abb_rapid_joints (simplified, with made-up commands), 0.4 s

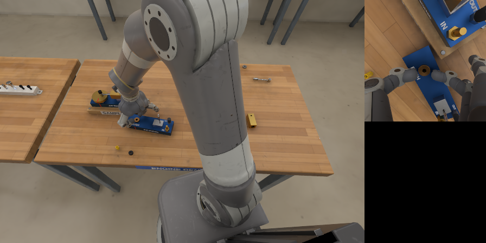R joints -21 20 5 122 -10 35 74, 492 211 43, 12 8 -99, 55 -83 0, 26, tips 0 -27 158, 30 97 175, 0 22 161, -30 98 175. Torso joints 745. Base. Camera 7 138 720, 51 -15 -85, -28 -96 0
MoveAbsJ [-20.9,19.7,5.0,122.1,-9.9,35.1,73.9], v10, fine, tool0;
g_MoveTo 25.8;
Set_thumb [0.0,-26.9,158.3];
Set_index [30.3,97.5,175.3];
Set_middle [0.0,22.2,160.7];
Set_ring [-30.3,97.7,175.5];
Set_torso [744.6];
Set_base [0.0,0.0,0.0];

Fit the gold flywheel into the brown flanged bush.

MoveAbsJ [-20.8,17.7,5.1,121.5,-10.4,38.1,72.8], v50, fine, tool0;
g_MoveTo 32.2;
Set_thumb [0.0,-29.7,158.3];
Set_index [30.3,123.9,158.1];
Set_middle [0.0,26.6,160.7];
Set_ring [-30.3,123.3,157.9];
